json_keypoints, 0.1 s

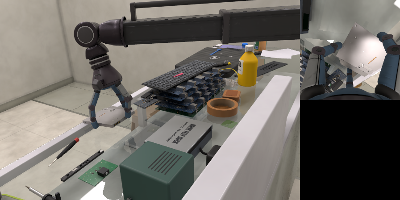R 500 -730 38, 0 30 -95, 1 -95 -30, 110, tips 0 -31 148, 68 38 145, -70 39 145. Camera 1038 -217 400, -74 -54 -40, -57 82 -7
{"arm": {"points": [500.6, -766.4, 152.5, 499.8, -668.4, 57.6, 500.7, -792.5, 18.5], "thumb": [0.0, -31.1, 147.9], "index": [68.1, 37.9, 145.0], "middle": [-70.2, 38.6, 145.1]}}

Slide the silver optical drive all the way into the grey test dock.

{"arm": {"points": [500.5, -766.3, 157.1, 499.8, -675.5, 59.8, 500.7, -785.5, 25.4], "thumb": [0.0, -26.1, 145.9], "index": [45.1, 31.4, 148.8], "middle": [-46.1, 30.2, 150.0]}}
